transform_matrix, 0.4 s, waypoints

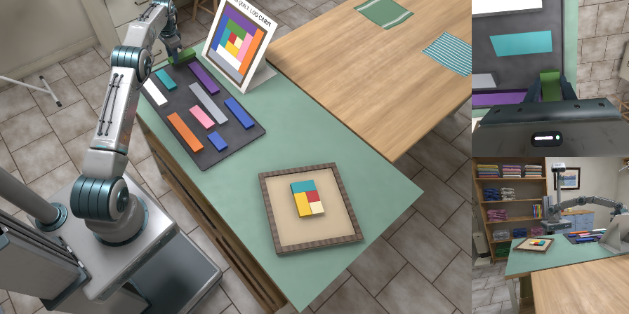R 633 435 66, 1 2 -100, 17 98 2, 39. Base. Camera 64 -461 973, 38 35 -86, 69 -73 1
matrix: -0.985 0.175 0.007 0.633 0.175 0.984 0.017 0.435 -0.004 0.018 -1.000 0.066; gripper: 0.039
base: 0.000 0.000 0.000

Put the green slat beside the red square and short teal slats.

matrix: -0.899 0.437 0.012 0.627 0.437 0.899 0.015 0.294 -0.004 0.019 -1.000 0.093; gripper: 0.035
